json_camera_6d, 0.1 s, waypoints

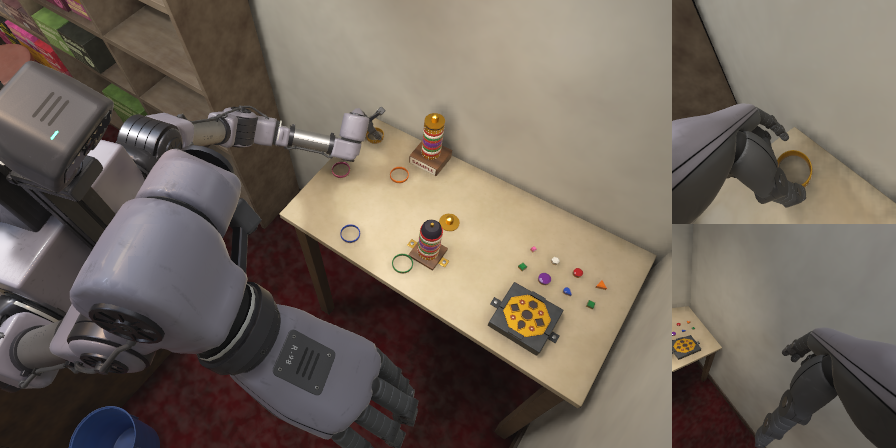R 5 146 449, 9 52 85, 94 25 -25, 96, tips 15 -12 123, 26 105 124, 5 106 125, -16 106 122, -40 102 103. L 115 -306 1556, 53 25 81, 48 70 -53, 44, tips 15 -6 125, 24 -86 126, 5 -43 74, -11 -40 66, -27 -38 59. Base. Camera 1222, -9 -52 -85
{"right": {"position": [0.005, 0.146, 0.449], "rotation": [0.338, -0.821, 0.460, 0.936, 0.246, -0.250], "gripper": 0.096, "thumb": [0.015, -0.012, 0.123], "index": [0.026, 0.105, 0.124], "middle": [0.005, 0.106, 0.125], "ring": [-0.016, 0.106, 0.122], "little": [-0.040, 0.102, 0.103]}, "left": {"position": [0.115, -0.306, 1.556], "rotation": [0.704, -0.665, -0.249, 0.476, 0.702, -0.529], "gripper": 0.044, "thumb": [0.015, -0.006, 0.125], "index": [0.024, -0.086, 0.126], "middle": [0.005, -0.043, 0.074], "ring": [-0.011, -0.040, 0.066], "little": [-0.027, -0.038, 0.059]}, "base": [0.000, 0.000, 0.000]}

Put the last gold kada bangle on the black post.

{"right": {"position": [0.005, 0.146, 0.449], "rotation": [0.339, -0.821, 0.460, 0.936, 0.246, -0.251], "gripper": 0.096, "thumb": [0.015, -0.012, 0.123], "index": [0.026, 0.105, 0.124], "middle": [0.005, 0.106, 0.125], "ring": [-0.016, 0.106, 0.122], "little": [-0.040, 0.102, 0.103]}, "left": {"position": [0.115, -0.305, 1.559], "rotation": [0.705, -0.664, -0.250, 0.476, 0.704, -0.527], "gripper": 0.044, "thumb": [0.015, -0.006, 0.125], "index": [0.024, -0.086, 0.126], "middle": [0.005, -0.043, 0.074], "ring": [-0.011, -0.040, 0.066], "little": [-0.027, -0.038, 0.058]}, "base": [0.000, 0.000, 0.000]}
